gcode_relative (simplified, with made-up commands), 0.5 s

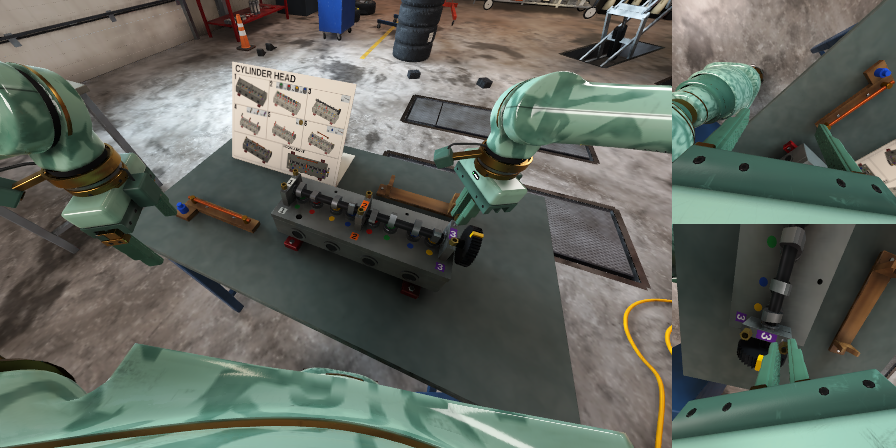R 449 -195 179, 0 0 -100, 97 26 0, 12. L 301 338 216, 0 0 -100, 94 34 0, 92. Base. Camera 133 11 531, 59 9 -80, 15 -99 0

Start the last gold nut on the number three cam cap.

T1 G91 G1 X-0.5 Y-1.5 Z-7.6 A0.0 B0.0 C0.0 S0.2
